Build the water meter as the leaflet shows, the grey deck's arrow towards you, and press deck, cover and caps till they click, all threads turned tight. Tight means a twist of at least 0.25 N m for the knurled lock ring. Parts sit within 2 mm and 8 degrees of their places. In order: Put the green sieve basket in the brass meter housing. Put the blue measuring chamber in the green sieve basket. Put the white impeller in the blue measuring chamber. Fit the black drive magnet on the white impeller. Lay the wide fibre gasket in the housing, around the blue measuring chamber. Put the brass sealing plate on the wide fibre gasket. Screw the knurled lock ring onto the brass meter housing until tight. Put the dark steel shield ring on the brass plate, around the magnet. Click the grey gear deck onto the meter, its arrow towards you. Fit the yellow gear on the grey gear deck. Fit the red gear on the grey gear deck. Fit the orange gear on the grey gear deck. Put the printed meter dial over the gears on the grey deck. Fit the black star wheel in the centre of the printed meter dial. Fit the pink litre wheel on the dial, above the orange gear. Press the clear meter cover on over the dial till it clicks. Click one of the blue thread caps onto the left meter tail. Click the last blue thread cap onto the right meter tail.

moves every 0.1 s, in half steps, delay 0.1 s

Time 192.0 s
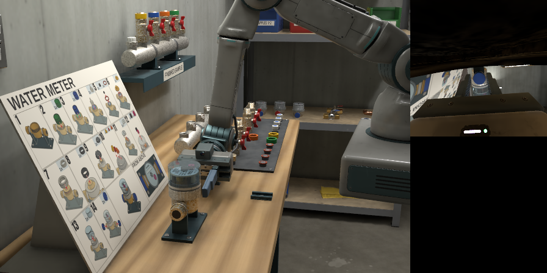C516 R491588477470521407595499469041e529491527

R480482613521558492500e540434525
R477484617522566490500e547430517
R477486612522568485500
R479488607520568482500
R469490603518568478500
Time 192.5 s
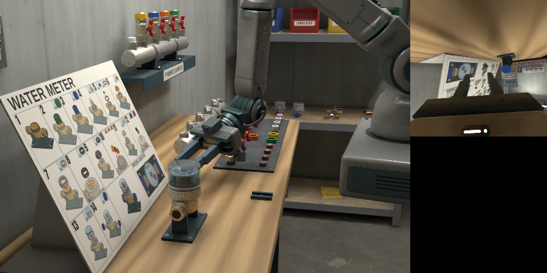C516 R485584504431541440565500424041e541474531

R456496597514570476500
R443502589511570475500
R432506583510570473500e517484446
R428512571507564475500e501504409
R433512555502554480500e490526383
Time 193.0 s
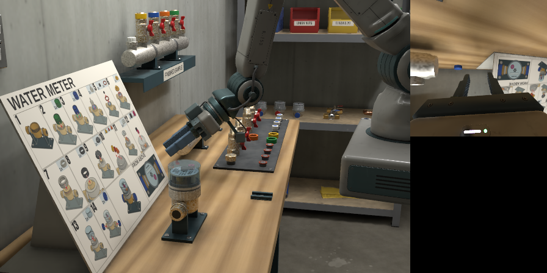C516 R470585528422562493509499400041e547467518

R433510543500546484500e485538391
R431508540499538487500e480544421
R422514538501528490500e468550456
R427518530501518495500e466550481
R448516518e473538490
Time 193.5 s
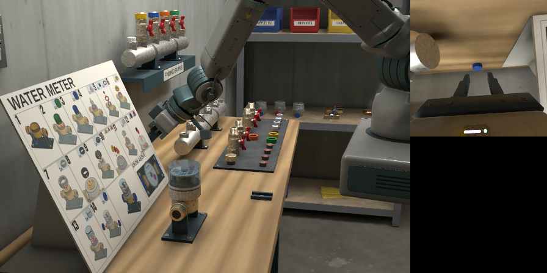C516 R452589538431571515478500402041e541479502

R474510508e484524493
R488504503e492514493
R493504500e496508493
R497502499500500500500e498504497
Re501502497
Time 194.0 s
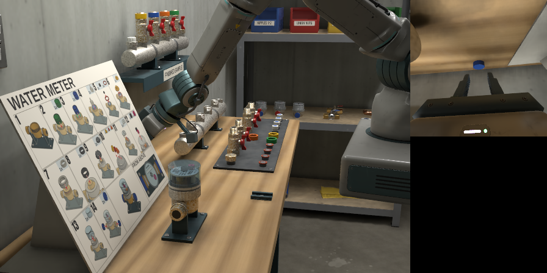C516 R448591540431571516478500403041e538482501

hold
hold
hold
R496508498
R492520498e489522488
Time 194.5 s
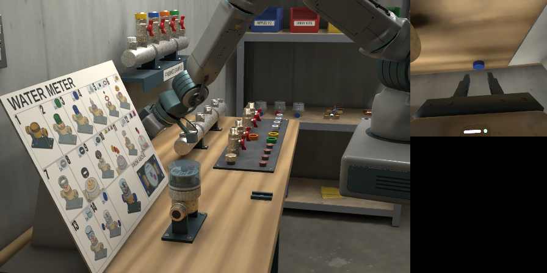C516 R448591539431571516478500403041e538483501

R488530500e482534480
R485532502e481540479
R489526504e486534483
R494516501e491522489
R498506501e496510493
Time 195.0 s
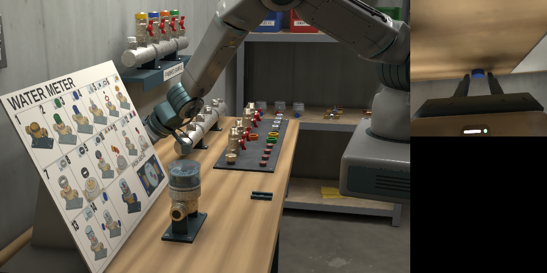C516 R445598540431571516478500403041e534491497

R500502500
hold
R500500500500500500472
hold
hold
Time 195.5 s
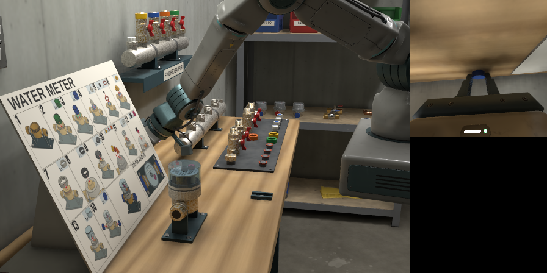C516 R445599539431571516478500402030e534492496

hold
hold
hold
R507484500
R520464498501500497500
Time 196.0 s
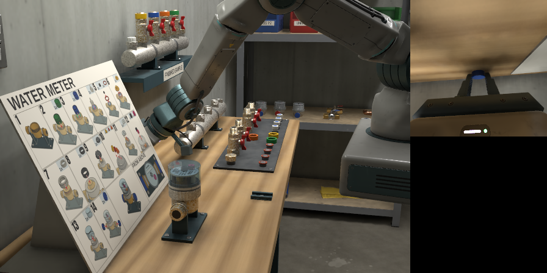C516 R445598540431571516478500402030e534491496

R540438493503498489500
R558420492505496481500
R567412492508494474500
R569410488511494471500
R564410470516490468500e580408615
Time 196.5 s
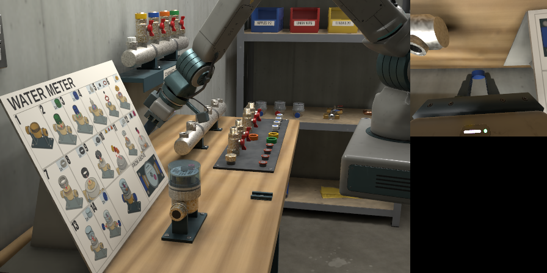C516 R460578537444580518482510402030e551465512

R558414448519488466500e569438576
R543442415522486462500e534474519
R526470393526484462500
R508492382531482461500
R501502382533480465500
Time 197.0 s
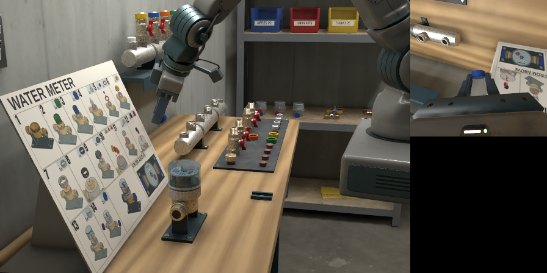C516 R469564515468589532502535406030e557460516

R499506383536476466500
R498504384538474469500
R496502385540474473500
R494502386541472474500
R494502386542470476500
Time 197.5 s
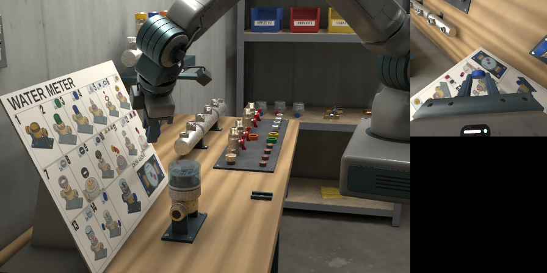C516 R468565484482580557535559428030e544478494

R492502387541470479500e485600393
R494506386540468481500
R494512386538468485500
R499526390535470489500e515630401
R506544398533472490500e526644409
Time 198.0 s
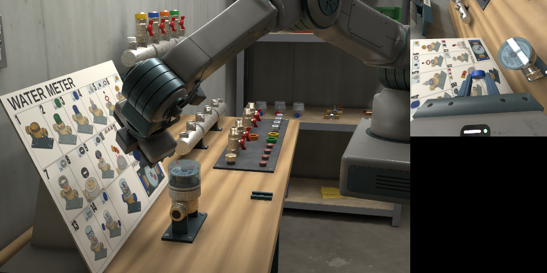C516 R468569451474558577563571468030e544508467

R526562413527474494500
R545574437519480496500
R557570463510490497500
R558562480
R544540496500500500500
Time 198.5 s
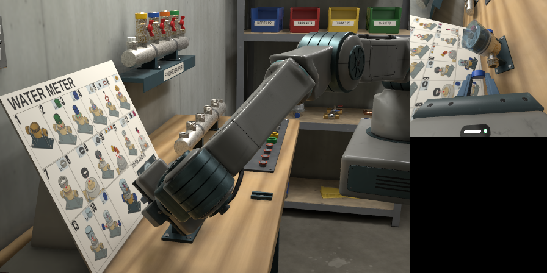C516 R480587438466549580568572485030e551525455

R528520505
R514510504
R506506503
hold
hold
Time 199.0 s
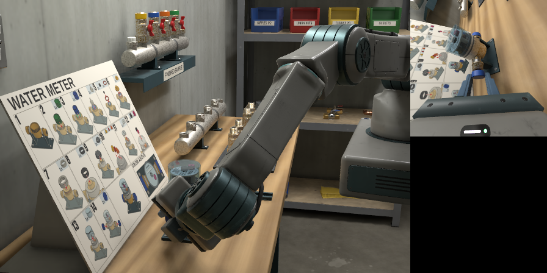C516 R483589439466549580568572485030e552522454

hold
hold
hold
hold
hold
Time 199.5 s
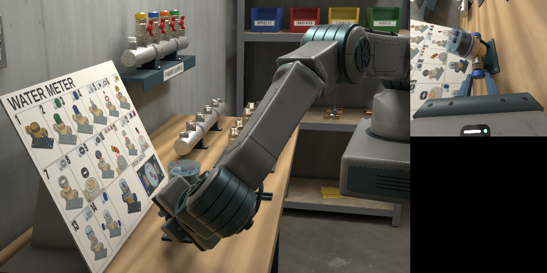C516 R483589439466549580568572485030e552522454

hold
R500500504
R502500508498500501500
R501500509
R502500508
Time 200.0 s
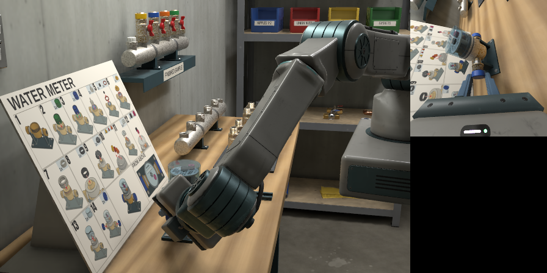C516 R483589440466550580568572484030e552520455

R503502510
R503500510
R502498511
hold
R502500503
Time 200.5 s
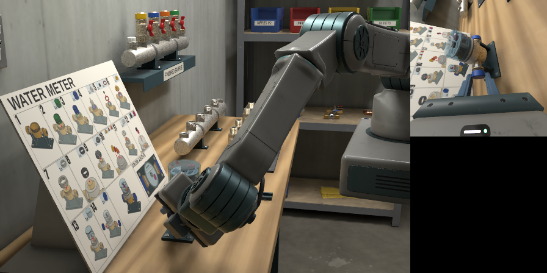C516 R484589442466550580568572484030e551517456

R501500502
hold
hold
R501500506
R503500510
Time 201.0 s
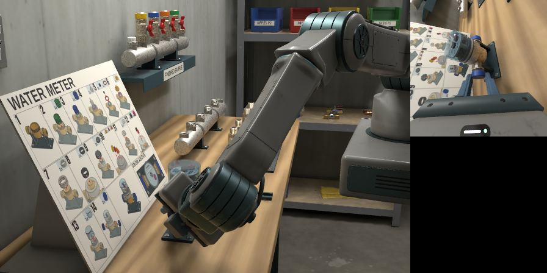C516 R484589442466550580568572484030e551517456

R504498514
R506498518
R506498522
R505500525
R507500524
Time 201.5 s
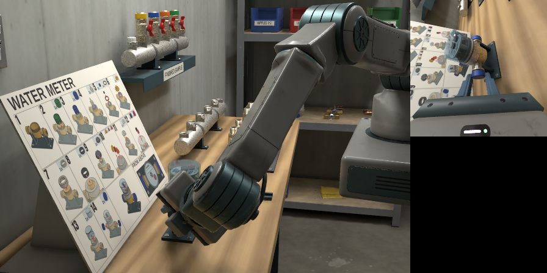C516 R484589443465550579568572485030e551513457

R507500524502504499500
hold
hold
R505500518
R504500511
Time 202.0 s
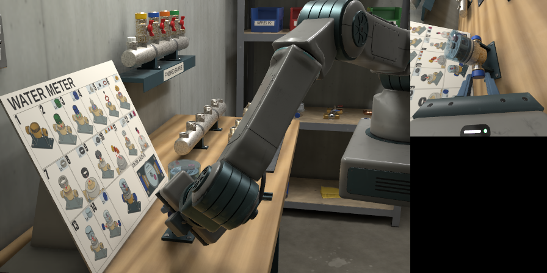C516 R484589443465550579568572484030e551511458

R502500508
R502500503
R501500502
R500500500
hold
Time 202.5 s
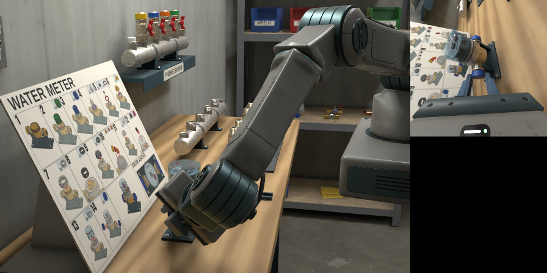C516 R484589443466550579568572484030e551516456

R501500497
hold
hold
R501500497500500500510
R501500497500500500506
